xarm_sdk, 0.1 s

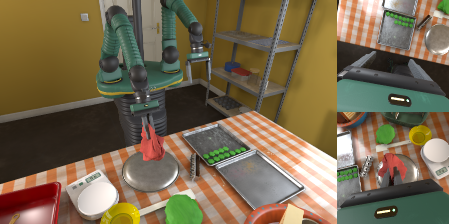R 603 -161 955, 46 -1 -89, -1 -100 0, 8. L 373 223 1060, 29 0 -96, 0 -100 0, 110. Base. Camera 1256 -396 1484, -77 38 -51, 43 90 0
right.set_servo_cartesian([602.6, -161.2, 955.1, 179.7, -27.6, -0.2])
right.set_gripper_position(64)
left.set_servo_cartesian([372.6, 222.8, 1059.9, 179.8, -16.9, 0.1])
left.set_gripper_position(850)
base.move(0.0, 0.0, 0.0)

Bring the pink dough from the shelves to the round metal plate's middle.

right.set_servo_cartesian([607.6, -165.4, 910.7, 180.2, -26.1, -0.4])
right.set_gripper_position(3)
left.set_servo_cartesian([371.9, 223.2, 1060.0, 179.9, -16.9, 0.1])
base.move(0.1, -0.1, 0.0)
